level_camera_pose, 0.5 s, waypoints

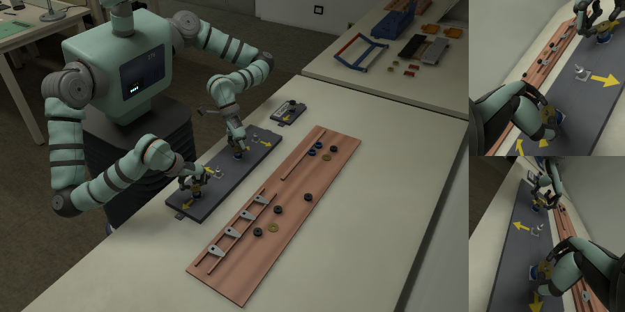R -147 756 754, -1 100 1, 94 1 33, 15, tips 14 19 91, 14 56 92, 6 38 53. L -27 756 917, -4 100 0, -60 -2 80, 15, tips 13 -20 91, 14 -56 92, 5 -38 52. Base. Camera 795, -3 65 76, 100 5 0
R463689439499600501594501533015t500500500i500500500m500500500 L493689479496600500440498580015t500500500i500500500m500500500 B500500500

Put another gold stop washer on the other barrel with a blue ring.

R463691439499600501594501533015t500499500 L493691479495600500440497580015t500501500i500499500
